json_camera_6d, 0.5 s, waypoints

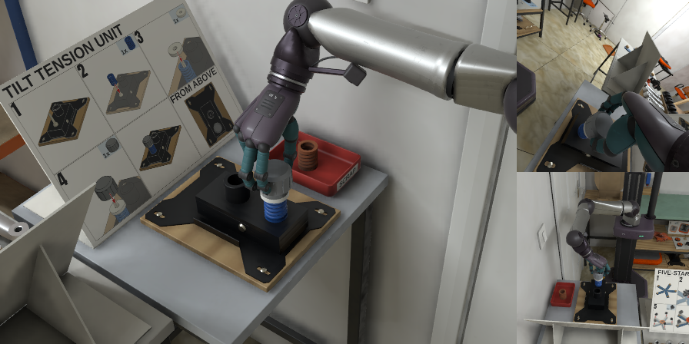R 23 5 1057, 6 77 64, -65 51 -56, 46, tips 15 14 124, 24 75 125, 6 76 125, -10 43 56, -22 42 51. Camera 819, -6 -77 -64
{"arm": {"position": [0.023, 0.005, 1.057], "rotation": [0.754, 0.386, -0.532, -0.654, 0.514, -0.555], "gripper": 0.046, "thumb": [0.015, 0.014, 0.124], "index": [0.024, 0.075, 0.125], "middle": [0.006, 0.076, 0.125], "ring": [-0.010, 0.043, 0.056], "little": [-0.022, 0.042, 0.051]}}

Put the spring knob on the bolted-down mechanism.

{"arm": {"position": [0.024, 0.010, 1.061], "rotation": [0.754, 0.385, -0.532, -0.654, 0.514, -0.555], "gripper": 0.031, "thumb": [0.017, 0.037, 0.120], "index": [0.023, 0.062, 0.123], "middle": [0.006, 0.064, 0.122], "ring": [-0.010, 0.043, 0.056], "little": [-0.021, 0.042, 0.051]}}
